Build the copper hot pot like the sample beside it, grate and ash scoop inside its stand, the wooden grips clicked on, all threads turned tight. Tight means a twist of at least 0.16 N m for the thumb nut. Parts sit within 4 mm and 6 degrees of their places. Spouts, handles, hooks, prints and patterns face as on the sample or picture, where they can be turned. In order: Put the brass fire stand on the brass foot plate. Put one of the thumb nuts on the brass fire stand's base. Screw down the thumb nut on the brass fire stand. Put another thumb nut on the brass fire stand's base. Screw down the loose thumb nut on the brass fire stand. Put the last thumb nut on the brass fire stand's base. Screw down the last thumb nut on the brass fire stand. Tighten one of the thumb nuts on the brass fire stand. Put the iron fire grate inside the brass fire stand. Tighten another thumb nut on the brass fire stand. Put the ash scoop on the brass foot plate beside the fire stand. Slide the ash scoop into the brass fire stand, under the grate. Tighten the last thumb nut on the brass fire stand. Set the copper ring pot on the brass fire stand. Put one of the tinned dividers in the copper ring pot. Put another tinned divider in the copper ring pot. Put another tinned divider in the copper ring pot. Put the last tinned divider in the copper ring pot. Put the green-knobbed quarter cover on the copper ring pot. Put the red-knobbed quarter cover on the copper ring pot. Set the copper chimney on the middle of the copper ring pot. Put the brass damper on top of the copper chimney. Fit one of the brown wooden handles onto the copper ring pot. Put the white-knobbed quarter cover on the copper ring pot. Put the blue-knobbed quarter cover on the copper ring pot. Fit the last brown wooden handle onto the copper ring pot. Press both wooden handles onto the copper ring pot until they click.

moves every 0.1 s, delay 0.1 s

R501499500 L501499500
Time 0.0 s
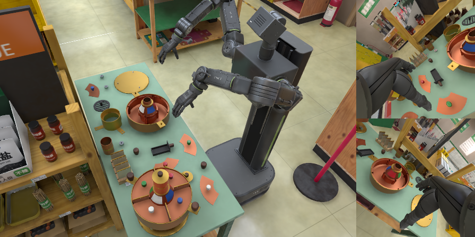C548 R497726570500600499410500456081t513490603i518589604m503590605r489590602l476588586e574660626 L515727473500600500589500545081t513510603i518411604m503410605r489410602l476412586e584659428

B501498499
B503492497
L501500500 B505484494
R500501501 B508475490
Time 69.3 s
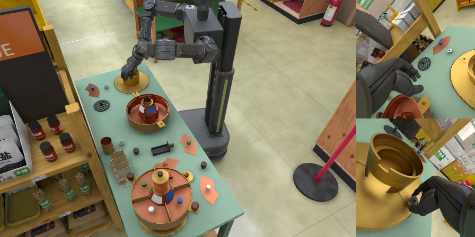C548 R432788627499600500406499466011t508523604i514554606m505538558r492534552l482535547e464712703 L437752562500600500593500537016t513475605i520446605m505447605r491466556l482467550e495673513

Rt505498500i498502500
Rt505496500i498505500
Rt502496500i499504500
Rt495498500i505502500
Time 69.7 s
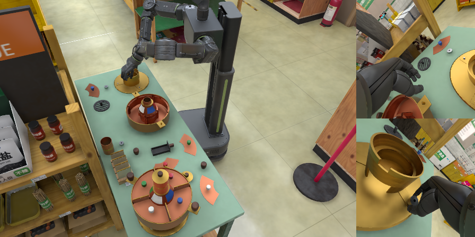C548 R432788627499600500406499466014t513521604i512557606m505538558r492534552l482535547e464712703 L437752562500600500593500537016t513475605i520446605m505447605r491466556l482467550e495673513

Rt488502500i511498500
Rt486506500i514494500
Rt490508499i509493499
Rt498508500i502492499
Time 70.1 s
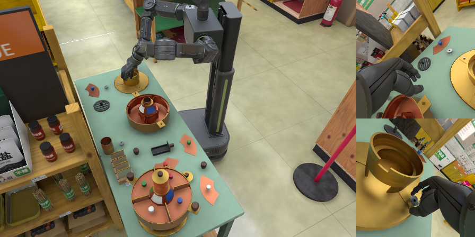C548 R432788627499600500406499466012t500522605i525555606m505538558r492534552l482535547e464712703 L437752562500600500593500537016t513475605i520446605m505447605r491466556l482467550e495673513

Rt505510499i496490498
Rt508510499i494489497
Rt509507500i495493498
Rt509506499
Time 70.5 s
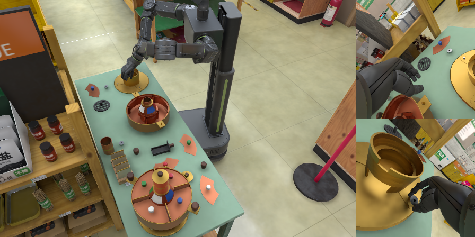C548 R432788627499600500406499466003t501528605i524549606m505538558r492534552l482535547e464712703 L437752562500600500593500537016t513475605i520446605m505447605r491466556l482467550e495673513

Rt510506499i495493498
Rt510506498i494493497
Rt511506498i494493497
Rt512507498i494493497
Rt513508498i495493497
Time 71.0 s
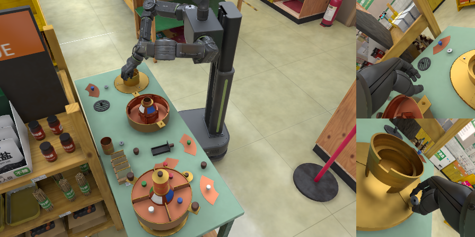C548 R432788626499600500406499466006t502526604i520551606m505538558r492534552l482535547e464712703 L437752562500600500593500537016t513475605i520446605m505447605r491466556l482467550e495673513

Rt513509498i496492497
Rt512510498
Rt507509498i499492498
Rt505502499i499498499
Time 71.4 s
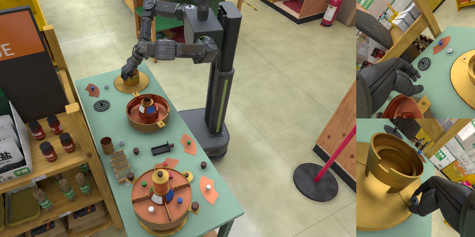C548 R432788627499600500406499466010t509523604i514554606m505538558r492534552l482535547e464712703 L437752562500600500593500537016t513475605i520446605m505447605r491466556l482467550e495673513

Rt505496500i498504500
Rt505496500i498504500
hold
Rt500498500
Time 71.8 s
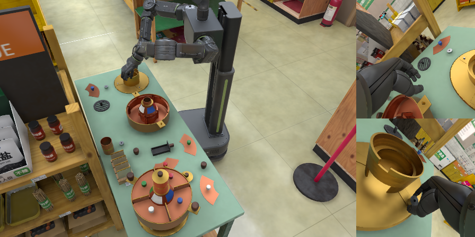C548 R432788627499600500406499466015t513520604i512557606m505538558r492534552l482535547e464712703 L437752562500600500593500537016t513475605i520446605m505447605r491466556l482467550e495673513

Ri500501500
Rt499500500
Rm500500501
Rm500499503r500500503l500500501
Ri500501499m500499503r500500504l501498503
R501498500t499499500i500502499m500499503
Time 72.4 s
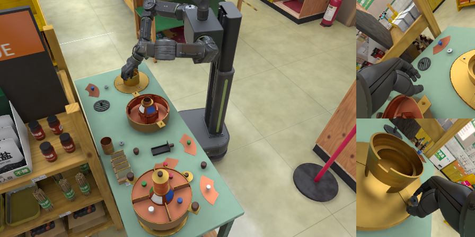C548 R432788627499600500406499466017t513519604i512559606m506537560r492534553l482535547e464712703 L437752562500600500593500537016t513475605i520446605m505447605r491466556l482467550e495673513

R501493500t499497500i500504499l500500501e499493500
R498486500t500497500l500500501
R488479501500498500500i500502500
R475477501500497500500
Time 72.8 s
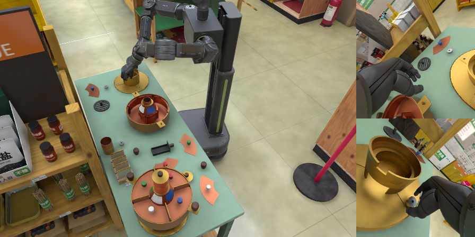C548 R431786627499600500406499466021t513516604i512563605m506536562r492534555l482533550e464711703 L437752562500600500593500537016t513475605i520446605m505447605r491466556l482467550e495673513

R458480500500495500500
R445485497500494500500e490485484
R438491490500492500500e485488474
R437495482500491500500e481492463
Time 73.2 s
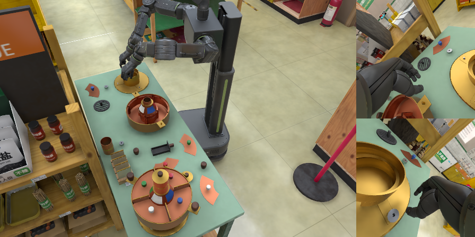C548 R418780627500600500408500461021t513516604i512563605m506536562r492534555l482533550e463706702 L437752562500600500593500537016t513475605i520446605m505447605r491466556l482467550e495673513

R441498471500491500500e479498453
R448500460500490500500e479502444
R459501449500490501500e481508438
R470503441500490501500e485512435
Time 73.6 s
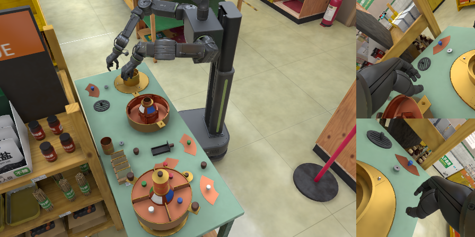C548 R399780618501600501413501451021t513516604i512563605m506536562r492534555l482533550e457704689 L437752562500600500593500537016t513475605i520446605m505447605r491466556l482467550e494672513

R482504438500492501500e490515437
R491506439500493501500e495516441
R498507446499494501500e498517449
R502508455499495500500
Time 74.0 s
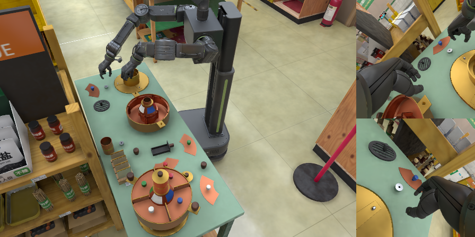C548 R391781597500600501418501443021t513516604i512563605m506536562r492534555l482533550e453708665 L437752562500600500593500537016t513475605i520446605m505447605r491466556l482467550e495673513

R504509468
R504509480500498500500
R503506490
hold
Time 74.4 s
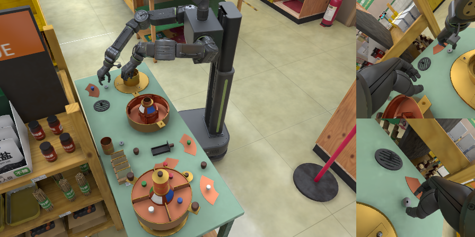C548 R392784588501600500420501440021t513516604i512563605m506536562r492534555l482533550e453711658 L437752562500600500593500537016t513475605i520446605m505447605r491466556l482467550e495672513

hold
hold
R501500500
R501503501
R501507501
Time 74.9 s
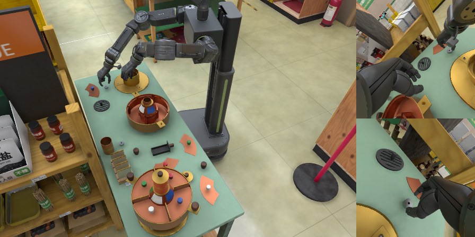C548 R392785588500600500420501440021t513516604i512563605m506536562r492534555l482533550e453712657 L437752562500600500593500537016t513475605i520446605m505447605r491466556l482467550e495673513

R501512501
R501515501499500501500
R502514501
R501511502
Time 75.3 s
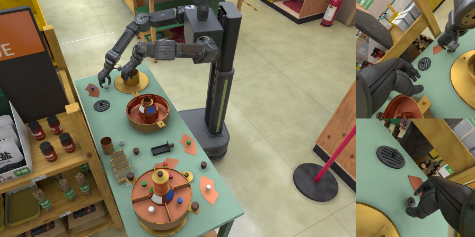C548 R392789588500600500420500440021t513516604i512563605m506536562r492534555l482533550e454716656 L437752562500600500593500537016t513475605i520446605m505447605r491466556l482467550e495673513

hold
R501503501
hold
hold
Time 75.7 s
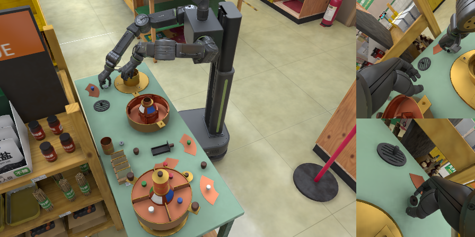C548 R392791588500600500420500440021t513516604i512563605m506536562r492534555l482533550e454717655 L437752562500600500593500537016t513475605i520446605m505447605r491466556l482467550e495673513

R502499501
hold
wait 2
Rt500505500i501496500
hold
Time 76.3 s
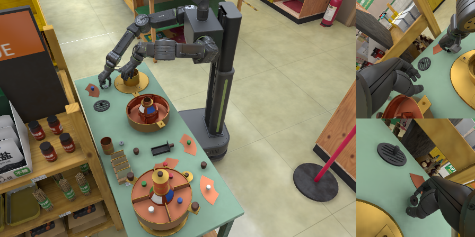C548 R392791588500600500420499440021t513516604i512563605m506536562r492534555l482533550e454717656 L437752562500600500593500537016t513475605i520446605m505447605r491466556l482467550e495673513

Rt500505500i500496500
Rt500504500i500496500
Rt500503500
Rt500503500i500496500
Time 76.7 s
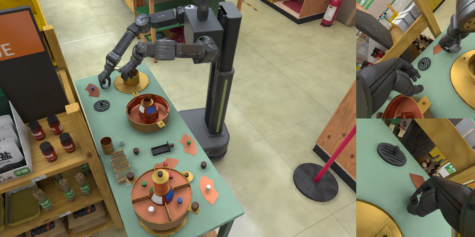C548 R392791588500600500420499440013t513522604i513558605m506536562r492534555l482533550e454717656 L437752562500600500593500537016t513475605i520446605m505447605r491466556l482467550e495673513

Rt500501500i500498500
Rt500504499i500496499l500500499
Rt500510497i501491497m500500498r500500497l500500498
Rt501514496i502487496m500500497
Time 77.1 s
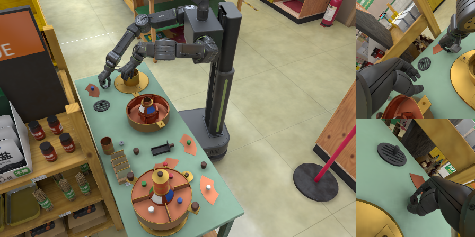C548 R392791588500600500420499440011t513523604i513556605m506536562r492534555l482533550e454717656 L437752562500600500593500537016t513475605i520446605m505447605r491466556l482467550e495673513

Rl501500498
Rt501513496i502487496m500500497r500500498l501500498
Rr500500498
Rm500500497r500500498l500500498
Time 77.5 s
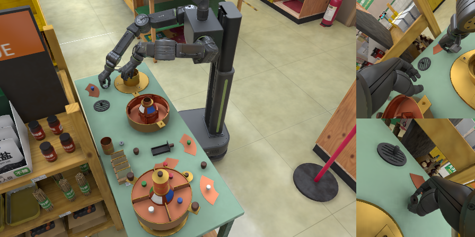C548 R392791588500600500420499440009t513524604i513556605m506537558r492534552l483533547e454717656 L437752562500600500593500537016t513475605i520446605m505447605r491466556l482467550e495673513

hold
Rm500500497r499500498l500500498
R501498501
R502493501m500500498r500500498l500501498
R503487501500499500500
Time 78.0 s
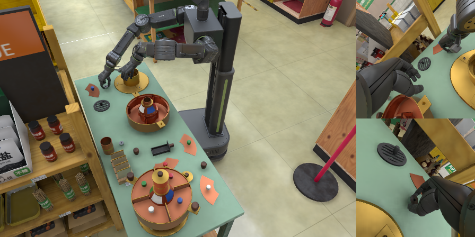C548 R392791588500600500420499440009t513524604i513556605m506537554r492534549l482533545e454717656 L437752562500600500593500537016t513475605i520446605m505447605r491466556l482467550e495673513

R510479504500495500500
R517475508500490500500m500501499r500501499l500501499e496480522
R525474512500485500500e497476531
R531478515500481500500
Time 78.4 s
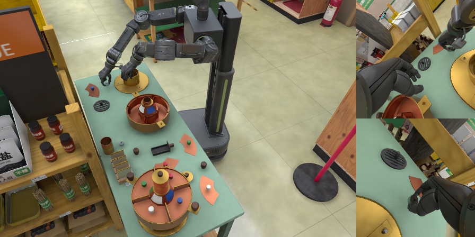C548 R395785589499600500424499435009t513524604i513556605m506537553r492534548l482535543e453713660 L437752562500600500593500537016t513475605i520446605m505447605r491466556l482467550e495673513

R534484516500479500500
R534489515500479500500r499501499
R529496514500482499500
R525503511500485499500
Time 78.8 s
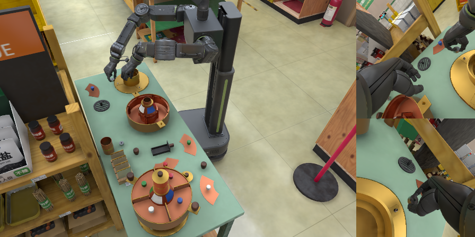C548 R405780594499600500440499420010t513524604i513556605m506538553r491535547l482535543e453707671 L437752562500600500593500537016t513475605i520446605m505447605r491466556l482467550e495673513

R517509508500490499500
R511511505500494499500
R506509502
hold
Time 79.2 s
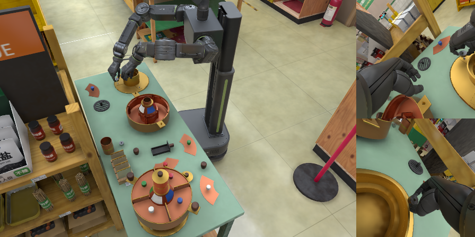C548 R410783596500600499449499414010t513524604i513556605m506538553r491536547l482535543e454708676 L437752562500600500593500537016t513475605i520446605m505447605r491466556l482467550e495673513

hold
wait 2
R502500501500500501500
R503501501500499502500
R503502501499499503500
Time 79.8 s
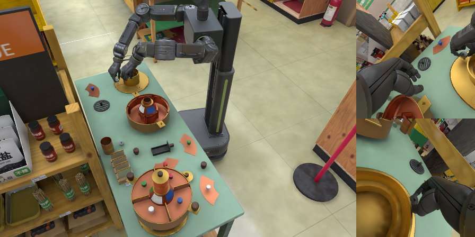C548 R410783596500600500450500414010t513524604i513556605m506538553r491536547l482535543e454709676 L437752562500600500593500537016t513475605i520446605m505447605r491466556l482467550e495673513

R502504501
R501505501
R501506501
R501507500
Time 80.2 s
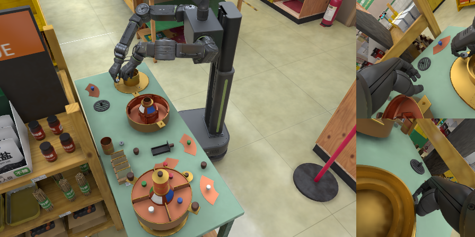C548 R410785596497600499450498413010t513524604i513556605m506538553r491536547l482535543e454710677 L437752562500600500593500537016t513475605i520446605m505447605r491466556l482467550e495673513

R501507500
R501506500
hold
R502502500
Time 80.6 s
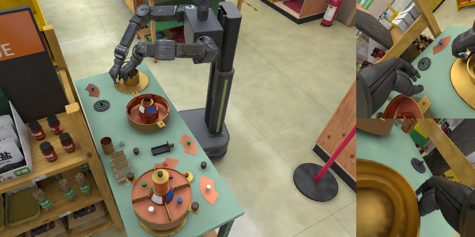C548 R410787596497600499450498413009t513525604i513556605m506538553r491536547l482535543e454711676 L437752562500600500593500537016t513475605i520446605m505447605r491466556l482467550e495673513

hold
hold
R501499500
hold
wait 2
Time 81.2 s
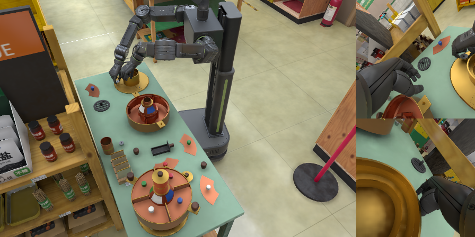C548 R410787596497600499450498413009t513525604i513556605m506538553r491536547l482535543e454712676 L437752562500600500593500537016t513475605i520446605m505447605r491466556l482467550e495673513

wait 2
Rt501505499i501495499m500500501r500500501l500500501
Rt500496500i500504500m500500502
R502500501t499496500i501505500r500499502l500499502
Rt494497500i505503500m500500502r500499502
Rt489501500i511499500m500500502
Rt487505500i513494500r500500501l501500501
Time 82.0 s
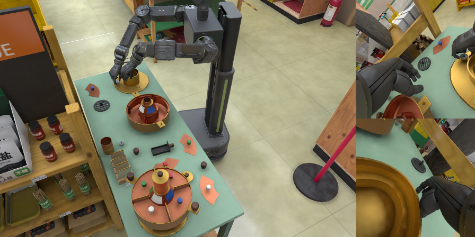C548 R410788596497600499450498413016t509521604i517560605m506538555r491534549l481534545e454712676 L437752562500600500593500537016t513475605i520446605m505447605r491466556l482467550e495673513

Rt491507500i509493500m500500502r500500501l501500501
Rt498508500i502492499r500500501
Rt505510499i496491498r500500501l500500501
Rt508511498i494490497
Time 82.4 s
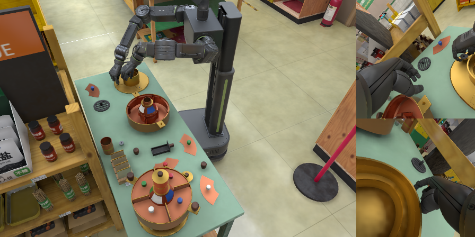C548 R410788596497600499450498413003t499528604i527551604m506537557r491534550l482534546e454712676 L437752562500600500593500537016t513475605i520446605m505447605r491466556l482467550e495673513

Rt509507499i495493498r500500501
hold
Rt509506499i495494498m500500501
Rt509506498i494493497
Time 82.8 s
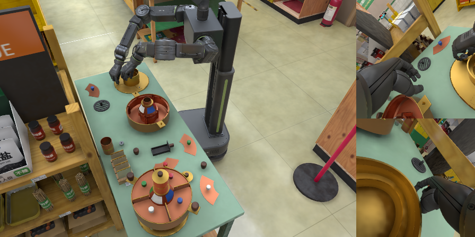C548 R410788596497600499450498413003t502529604i524551605m506537558r491534551l482534546e454712676 L437752562500600500593500537016t513475605i520446605m505447605r491466556l482467550e495673513

Rt510507498i494493497
R501499500t510508497i494492497l501500501
Rt510509497i495491497
Rt509510497i496491497
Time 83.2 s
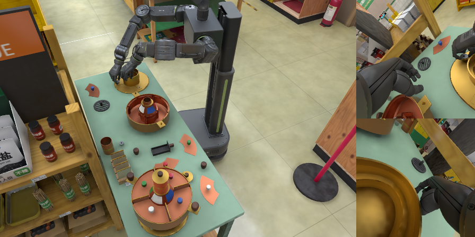C548 R410788596497600499450498413008t508525604i518555605m506537558r491534552l482534547e454712676 L437752562500600500593500537016t513475605i520446605m505447605r491466556l482467550e495673513

Ri497490497
Rt503500500i498500500
Rt501496500i498503500
Ri499504499
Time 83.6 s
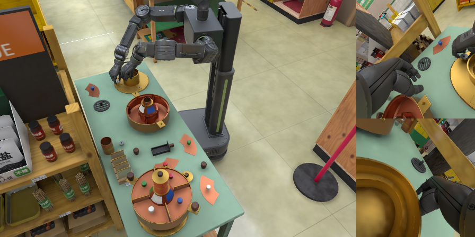C548 R410787596497600499450498413012t514523605i513558605m506538558r491534552l482534547e454712676 L437752562500600500593500537016t513475605i520446605m505447605r491466556l482467550e495673513

Rt497497499i503503499
Rt491500499i509500500
Rt486504499i513496500
Rt487506500i512493500
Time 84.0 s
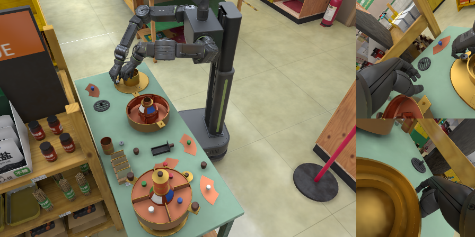C548 R410787596497600499450498413015t508521604i519560605m506538558r491534552l482534547e454712676 L437752562500600500593500537016t513475605i520446605m505447605r491466556l482467550e495673513

Rt494508500i506493500
Rt502509500i498491499
Rt508511499i494489498
Rt509507500i494492498
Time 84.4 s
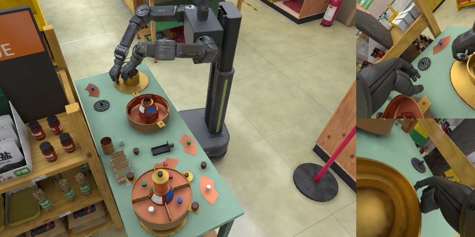C548 R410787596497600499450498413002t500529604i526551605m506538558r491534552l482534547e454712676 L437752562500600500593500537016t513475605i520446605m505447605r491466556l482467550e495673513

Rt509506499
Rt509506499
Rt509507498i495493497
Rt510507498i494493497
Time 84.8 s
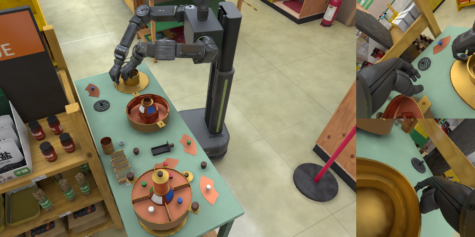C548 R410787596497600499450498413004t502528604i523552605m506538558r491534552l482534547e454711676 L437752562500600500593500537016t513475605i520446605m505447605r491466556l482467550e495673513

Rt511508497i494493496
Rt511509497i494492497
Rt510510497
Rt509511497i497490497
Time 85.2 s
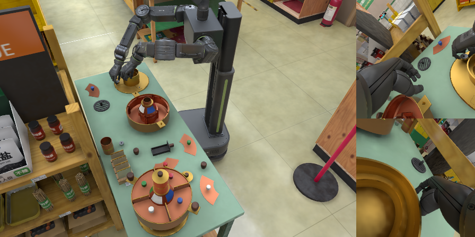C548 R410787596497600499450498413010t509525604i516556605m506538558r491534552l482534547e454712676 L437752562500600500593500537016t513475605i520446605m505447605r491466556l482467550e495673513

Rt504500500i497499500
Rt503498499i498501499
Rt502496499i499503499
Rt499497499i501502499
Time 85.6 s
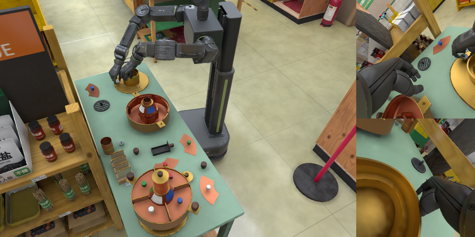C548 R410787596497600499450498413013t514522604i512558605m506538558r491534552l482534547e454712676 L437752562500600500593500537016t513475605i520446605m505447605r491466556l482467550e495673513

Rt493499500i507501500
Rt487503500i512497500
Rt486506500i513494500
Rt491507500i508493500
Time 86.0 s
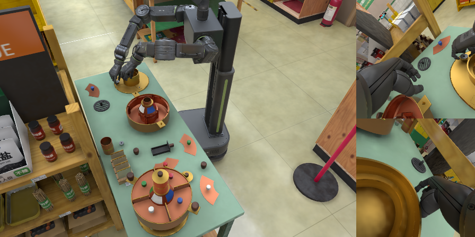C548 R410787596497600499450498413014t504522604i522558605m506538558r491534552l482534547e454712676 L437752562500600500593500537016t513475605i520446605m505447605r491466556l482467550e495673513

Rt499509500i501492500
Rt506510499i496490498
Rt508511499i494490497
Rt509507500i495493498
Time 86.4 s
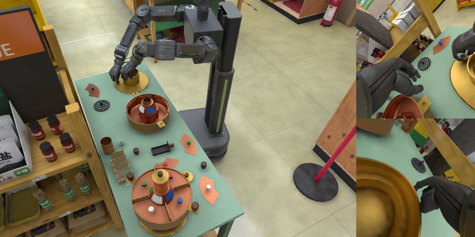C548 R410787596497600499450498413002t500529604i525551605m506538558r491534552l482534547e454712676 L437752562500600500593500537016t513475605i520446605m505447605r491466556l482467550e495673513

Rt509507499i495493498
Rt510507498i495493497
Rt510507498i494493497
Rt510508497i494493496
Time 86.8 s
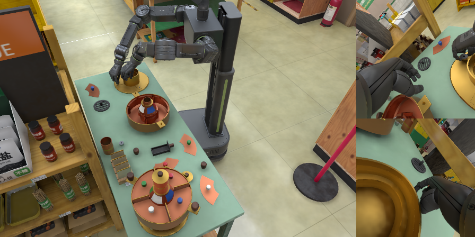C548 R410787596497600499450498413006t503527604i523553605m506538558r491534552l482534547e454711676 L437752562500600500593500537016t513475605i520446605m505447605r491466556l482467550e495673513

Rt510509497i494492497
Rt510510497i495491497
Ri496490497
Rt506511496
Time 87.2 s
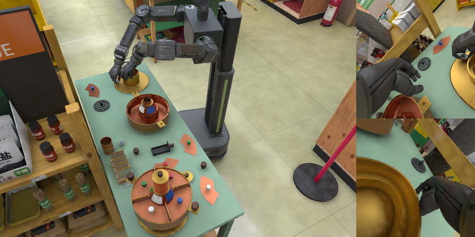C548 R410787596497600499450498413010t511524604i515556605m506538558r491534552l482534547e454712676 L437752562500600500593500537016t513475605i520446605m505447605r491466556l482467550e495673513

Rt502499499i498501500
Rt501496500i499504500
Rt500496500
Rt496497500i504502500
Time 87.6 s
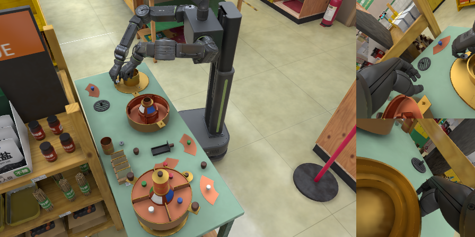C548 R410787596497600499450498413014t514522604i512559605m506538558r491534552l482534547e454712676 L437752562500600500593500537016t513475605i520446605m505447605r491466556l482467550e495673513

Rt489501500i510499500
Rt486505500i514495500
Rt488507500i512494500
Rt496508499i504493499
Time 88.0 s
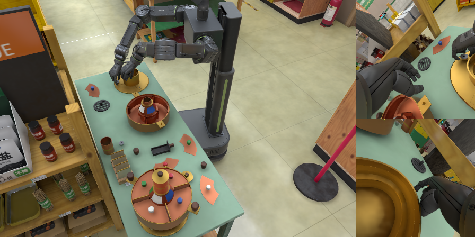C548 R410787596497600499450498413010t500524604i526556605m506538558r491534552l482534547e454712676 L437752562500600500593500537016t513475605i520446605m505447605r491466556l482467550e495673513

Rt504510499i497491498
Rt508511499i493489497
Rt509507500i495492498
Ri496493498
